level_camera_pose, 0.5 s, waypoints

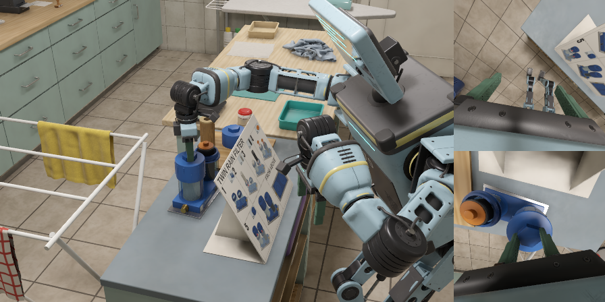R -127 875 1453, 1 100 -1, 15 -1 -99, 40. L 197 794 1067, 0 100 0, -21 0 98, 110. Base. Camera 1876, -1 51 86, 100 1 0
R468719613501600499515499401040 L549699517500600500479500598110 B500500500

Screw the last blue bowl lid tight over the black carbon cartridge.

R468719613501600499514499401055
